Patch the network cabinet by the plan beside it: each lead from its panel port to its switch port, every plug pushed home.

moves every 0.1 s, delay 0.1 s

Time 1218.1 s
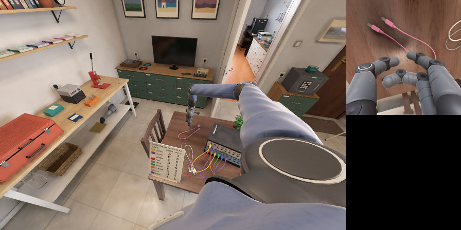C543 R543726459501599483461485409000t500480669i515517678m485475619e594590391

R530505511495473498500e465499513
R532505512495474498500e462498513
R532506512495476499500e460504511
R525511509496484499500
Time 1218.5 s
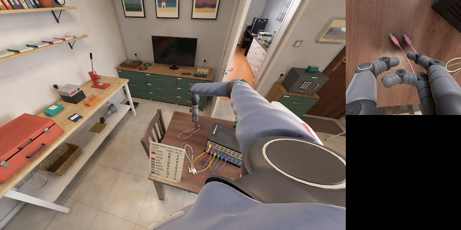C544 R557729464509597477497477403000t500480669i515517678m485475619e582589396

R518516506498491499500
R509512502500496499500
R504505499
hold
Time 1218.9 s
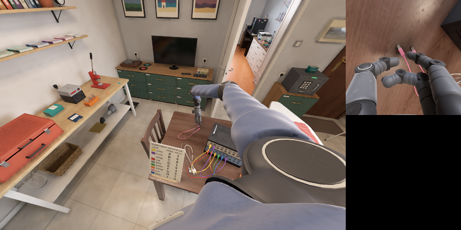C544 R562734467512596476505475403000t500480669i515517678m485475619e575593396

hold
hold
hold
hold
hold
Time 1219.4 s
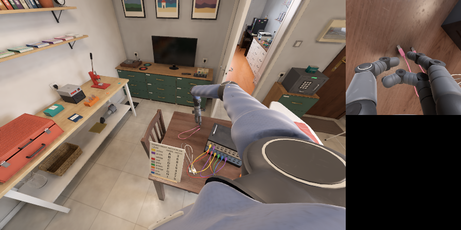C544 R562735467512596476505476403000t500480669i515517678m485475619e575593396

R500498497
R500498496
hold
hold
hold
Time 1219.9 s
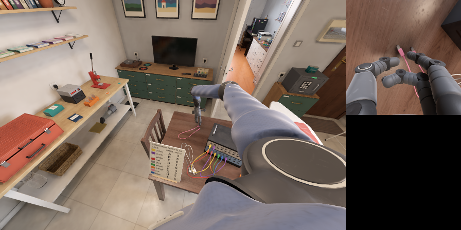C544 R562735466512596476505476403000t500480669i515517678m485475619e576593396

R503506497500498500500
R506513496500497500500
R505514496500498500500
R501509498500499500500
